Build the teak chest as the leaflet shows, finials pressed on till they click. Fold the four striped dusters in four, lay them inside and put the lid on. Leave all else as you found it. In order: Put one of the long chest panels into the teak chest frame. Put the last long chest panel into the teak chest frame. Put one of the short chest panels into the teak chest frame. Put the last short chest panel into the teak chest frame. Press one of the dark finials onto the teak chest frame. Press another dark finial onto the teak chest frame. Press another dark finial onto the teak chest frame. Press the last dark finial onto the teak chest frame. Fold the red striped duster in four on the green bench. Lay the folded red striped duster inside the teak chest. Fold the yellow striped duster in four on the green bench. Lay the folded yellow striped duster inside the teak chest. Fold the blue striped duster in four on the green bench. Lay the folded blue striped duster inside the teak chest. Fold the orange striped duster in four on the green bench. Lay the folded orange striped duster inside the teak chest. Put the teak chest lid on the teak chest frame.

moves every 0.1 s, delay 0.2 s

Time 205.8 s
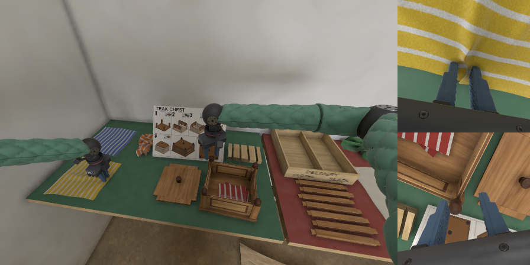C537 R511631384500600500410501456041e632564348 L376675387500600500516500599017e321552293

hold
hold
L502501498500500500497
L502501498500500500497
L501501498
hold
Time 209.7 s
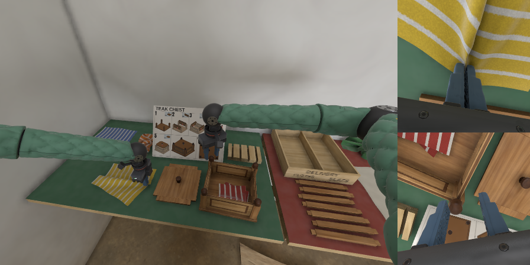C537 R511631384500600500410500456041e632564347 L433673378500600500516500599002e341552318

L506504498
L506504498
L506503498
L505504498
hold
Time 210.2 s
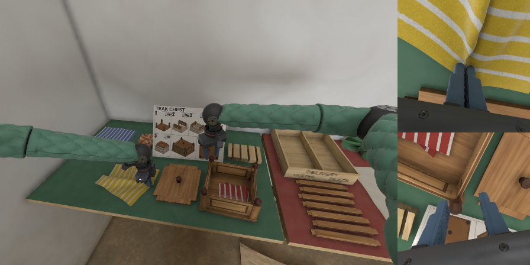C537 R511631384500600501410501456041e632564348 L436675377499600500516500599002e344554320

hold
L502504498500501500510
L503504498500501500507
hold
hold
hold
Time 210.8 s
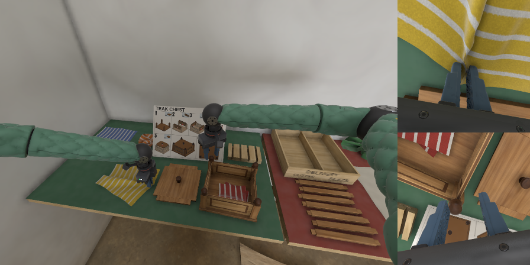C537 R511631384500600500410500456041e632564348 L436675377499600500517500599011e344554321

hold
L501504498499500499508
hold
hold
hold
L500504498500500500510
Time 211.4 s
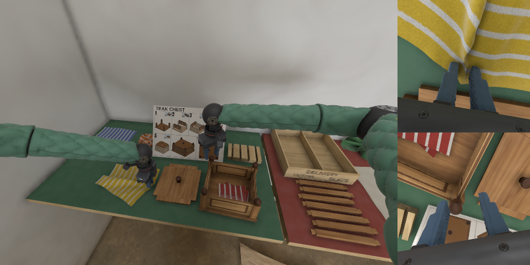C537 R511631384500600500410500456041e632564348 L436675377499600500517500599016e344554321

hold
hold
hold
L500504499500499500509
hold
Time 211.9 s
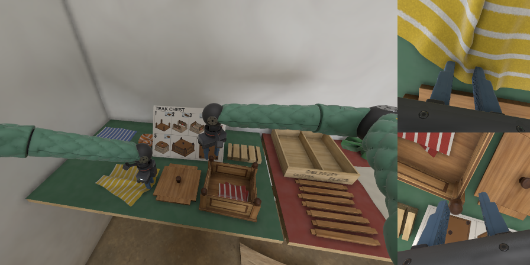C537 R511631384500600500410500456041e632564348 L436675377499600500517500599025e344554321

hold
hold
L499504499500500500510
hold
hold
hold
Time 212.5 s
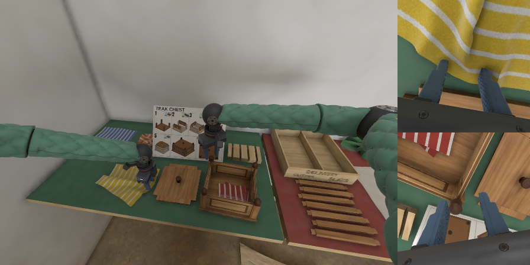C537 R511631384500600500410500456041e631564348 L436675377499600500517500599042e344554321

L499504498500500500510
hold
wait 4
L499500498
L499495498500500500497
L499486499
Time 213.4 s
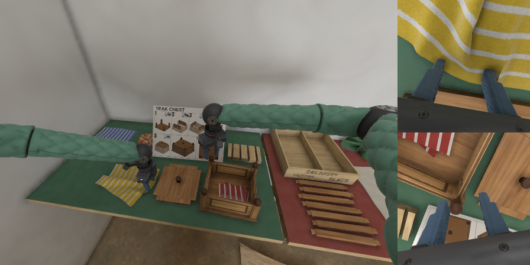C537 R511631384500600500410500456041e631564348 L436675377500600500517500599052e343554321

L499476499500499500494e499489500
L498472498500498500500e498487498
L496473498500496500500e496490496
L490483496500491500500e494495494
L483492496500486500500
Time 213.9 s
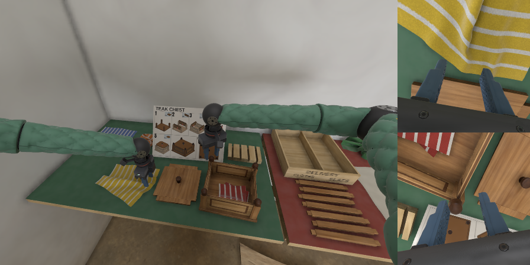C537 R511631384500600500410500456041e632564348 L435664377500600500513500599046e341548318

L480497496500484500500
L480499495500483500503
L480498495500483500500
L480498495500483500500
L481498494500483500500e493502491
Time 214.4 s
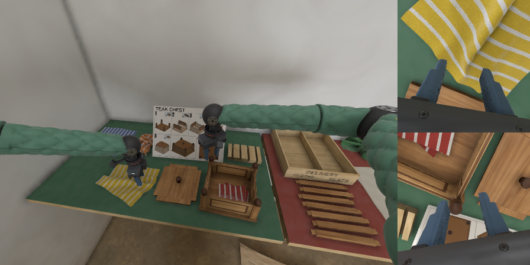C537 R511632384500600500410500456041e632564348 L425662375500600500484500599049e334548310

Re495501503 L481499494500483500500
L481498495500483500500e492505490
L480497496500483500500e491504489
L480501494500483500500
L480498496500483500500
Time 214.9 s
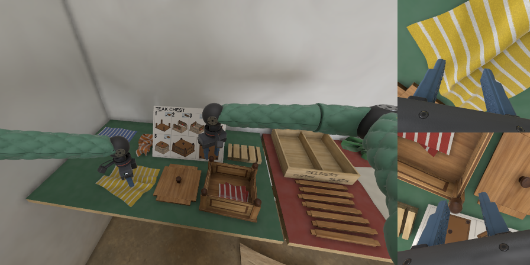C537 R511632384500600500410500456041e632564348 L414663372500600500453500588049e327548302

L481498495500483500500
L481497495500483500500
L481498494500483500500
L481499495500484500500
L483498495500485500500e496500493
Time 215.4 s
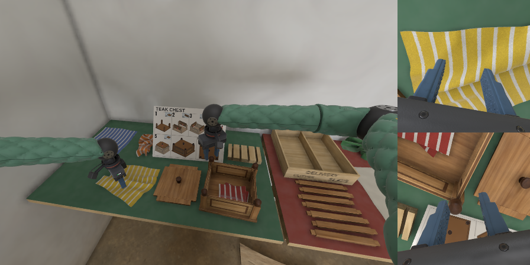C537 R511632384500600500410500456041e632564348 L403662370500600500427500569049e321549292

L485498496500486501500
L489499497500489501500
L491501497500492500500
L494506497500495500500
L496509498
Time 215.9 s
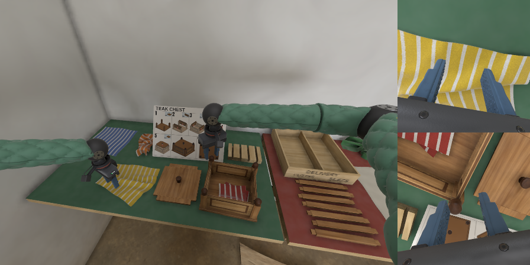C537 R511631384500600500410500456041e632564348 L396662369500600500414500550049e317549287

L499509498
L500508498
hold
hold
L501498499
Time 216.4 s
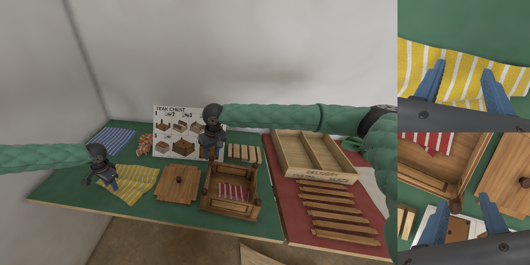C537 R511631384500600500410501456041e632564348 L394667368500600500413500549049e318551287

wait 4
L502498500
hold
hold
hold
L501502499
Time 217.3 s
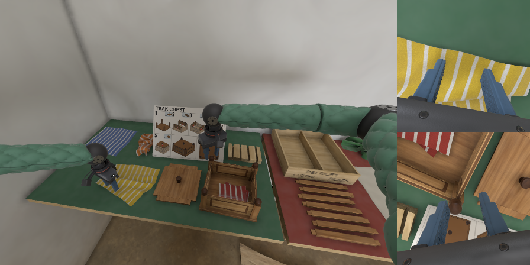C537 R511631384500600500410501456041e632564348 L395667368500600500413500549049e318551287

L501505500500500500497
L501508501
L501509501
L501508500
L501506499
L501505499e506503510
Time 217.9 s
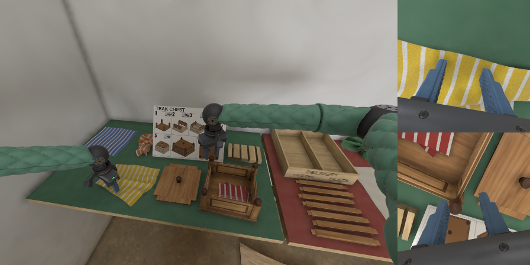C537 R511631384500600500410501456041e632564348 L395671369500600500413500549046e319553289

L501505499
L501504499
L501504499
hold
L501501499
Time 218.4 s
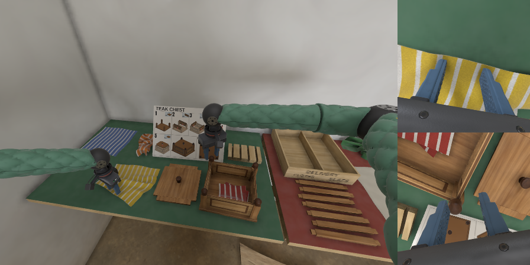C537 R511631384500600500410501456041e632564348 L395675369500600500413500549046e319554290

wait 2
L501501499500500500490
L501501499500500500490
L501501499500500500490
L500501499500500500503
L500501499500500500495
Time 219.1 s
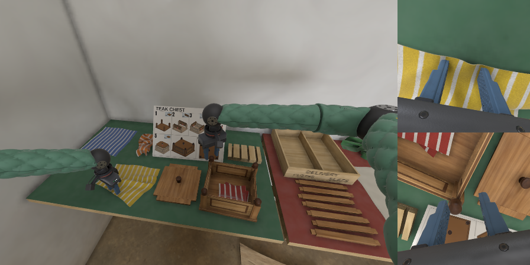C537 R511631384500600500410501456041e632564348 L395675369500600500413500549036e319554290

hold
hold
hold
hold
hold
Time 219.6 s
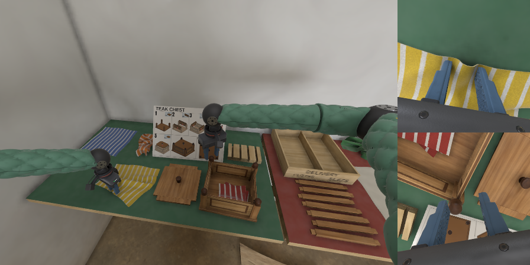C537 R511631384500600500410501456041e632564348 L395675369500600500413500549032e319554290

L501501499500500500491
hold
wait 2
L500501499500500500494
hold
hold
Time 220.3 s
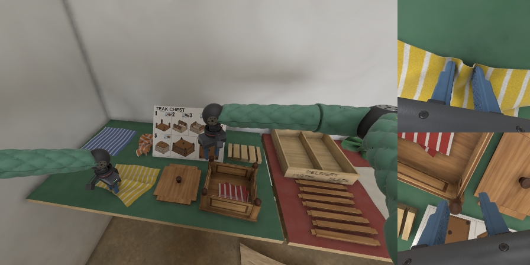C537 R511631384500600500410501456041e632564348 L395675369500600500413500549018e319554290

hold
L501501499500500500492
hold
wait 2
L500501499500500500496
hold
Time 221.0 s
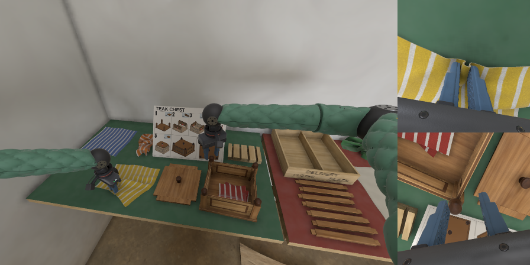C537 R511631384500600500410501456041e632564348 L395675369500600500413500549012e319554290

hold
hold
L501501499500500500495
hold
L501501499500500500495
L501501499500500500495
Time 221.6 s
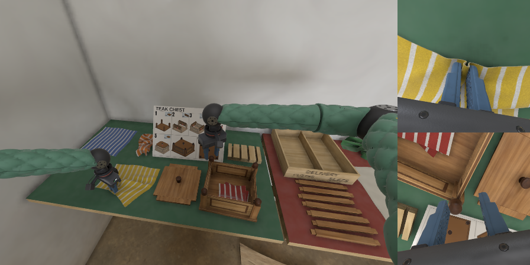C537 R511631384500600500410501456041e632564348 L395675369500600500413500549008e319555290

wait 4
R497499500500501500500 L501498498
R492499501500502500500 L501495498
R484500503500504500500 L500491498
R478500505500506501503 L501487497
R470500506500508501500 L502487495
R464500508500510500500e462505520 L502490494500498500500
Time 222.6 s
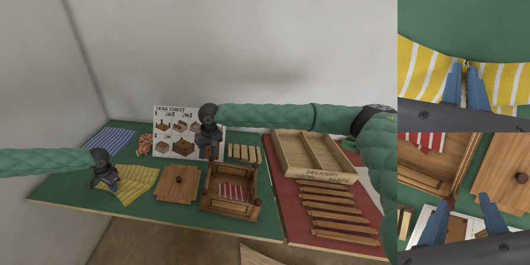C537 R504632386500600500408500462041e626565352 L395672368500600500413501549008e319553289

R457501510500512500500e455505522 L502493494500497500500
R453501511500513500500e452507521 L502495494500497500500
R452502511501513500500e448507520 L503497493500496501500
R453501511501513500500 L504497492500496501500
R452501511500513501500 L504498492500496500500
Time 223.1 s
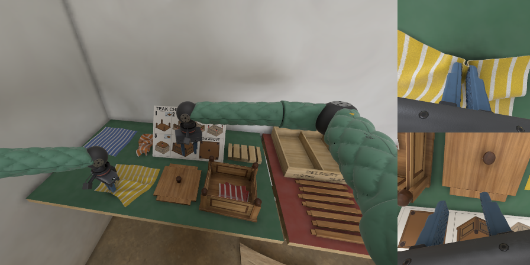C537 R481633392501600500401501483044e604567362 L396669366500600500410500544008e318553286

R453501511500513501503 L503498492500495500500
R452501512501513501500e447506511 L504499492500495500500
R452501512501513501500e447505509 L504499492500496500500
R452503511501511501500e445507507 L503499492500496500500e502500503
R454507509501508500500e446510504 L503499492500495500500
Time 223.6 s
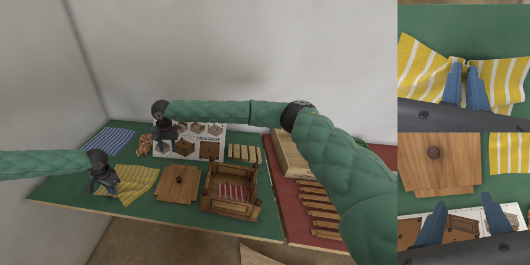C537 R455635399500600499400500508047e578570369 L397669362500600499407500537008e317553285

R453512508501505500500e445512501 L503498492500495500500
R454517507e444513499 L503498491500496500500
R455518506e446514496 L504498491500496500500
R457517506e446514494 L504499492500495500500
R459516505e447513492 L504499492500495501500
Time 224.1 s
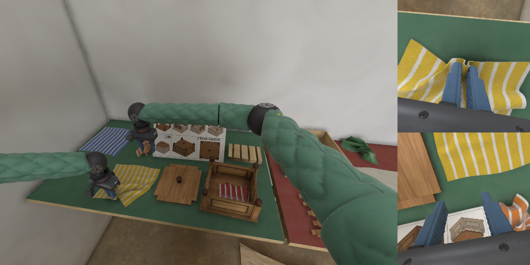C537 R429642403500600500401500516047e551574369 L399669358500600500404501529008e317553283

R465515505e452512491 L503499492500496501500
R475514503e463511491 L503499492500496500500
R485514501 L504499492500495500500
R494517500 L504499492500495500500
R499519499 L504499492500496500500
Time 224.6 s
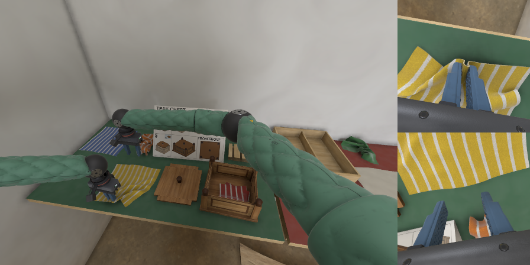C537 R412652406500600500401500516047e533579366 L401670354500600500402500520008e317553282

R501520499 L503501493
R501520499 L502503494500499500500
R501514499 L501504496
R501510498 L501504496
R501504498
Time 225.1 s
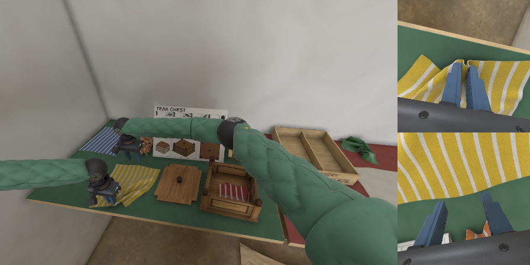C537 R412662406500600500401500516047e530585364 L401672351500600499401500516008e316555281

hold
hold
hold
hold
hold
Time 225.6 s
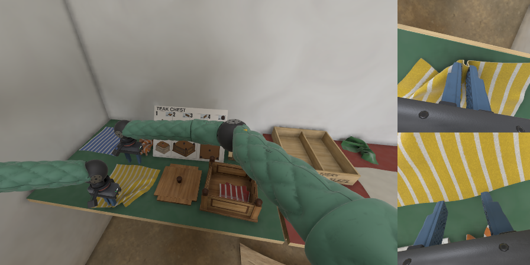C537 R412664406500600500401500516047e530586364 L401672350500600500401500516008e316555281

hold
R502497500
hold
R501498499
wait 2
R502502499e491503497
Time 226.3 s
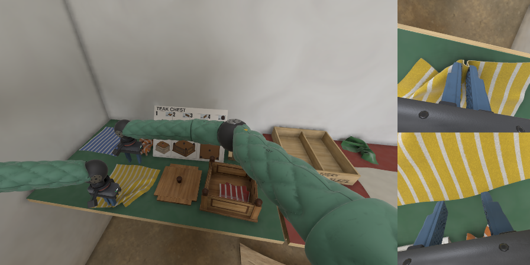C537 R412664406500600500401500516047e530586364 L401672350500600500401500516008e316555281

R502507499e490506496
R502513499e488510495
R501517498e486511494
R501514499e488511494
R501509499
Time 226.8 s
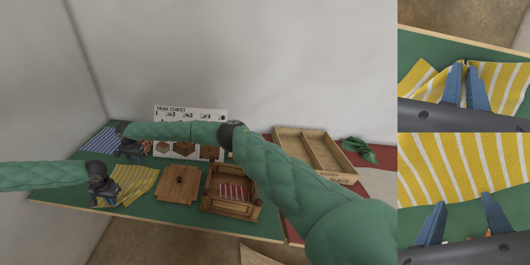C537 R412668406500600500401500516047e529588363 L401672350500600500401500516008e316555281

R501507498
R501506498
R501505499
R501505500
hold
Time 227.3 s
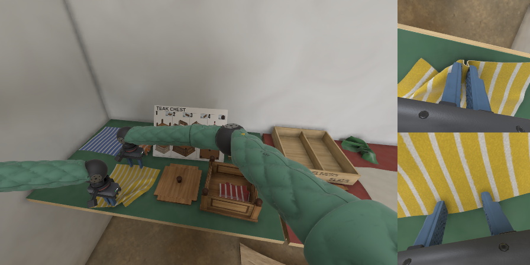C537 R412674406500600500401500516047e529590362 L401672350500600500401500516008e316555281

R501501499499500500497
R501501499499500500496
R501501499500500501508
hold
hold
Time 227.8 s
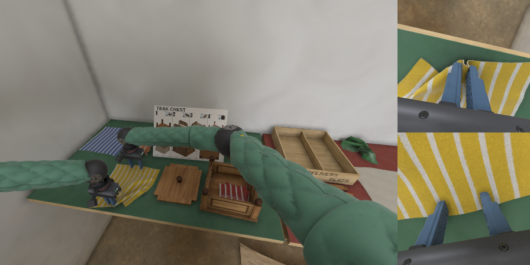C537 R412675406500600499401500516043e528591362 L401672351500600500401500516008e316555281

hold
R501501499500500500493
hold
hold
hold
R501501499500500500493
